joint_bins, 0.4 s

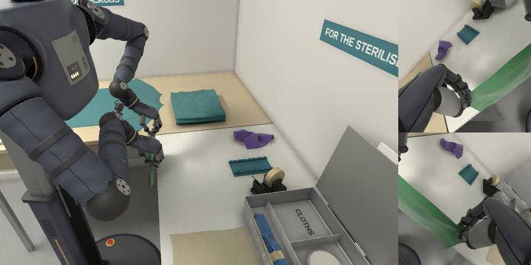R joints 40 15 -105 120 -2 -92 87, 272 53 992, 0 -1 -100, 93 36 0, 0, tips 16 39 124, 21 52 126, 4 52 125, -13 47 122, -27 50 110. L joints 39 69 -120 140 -26 -78 113, 227 247 992, 0 0 -100, -100 -9 0, 1, tips 15 -41 122, 21 -55 124, 4 -57 124, -13 -53 122, -28 -55 109. Torso joints 938. Base. Camera 496 -663 1611, -6 83 -56, 100 6 -1

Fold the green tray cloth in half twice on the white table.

144 125 146 102 152 153 113 0 128 128 128 128 128 128 128 128 128 128 128 128 128 128 128 158 134 144 113 170 159 111 0 128 128 128 128 128 128 128 128 128 128 128 128 128 128 128 128 128 128 128
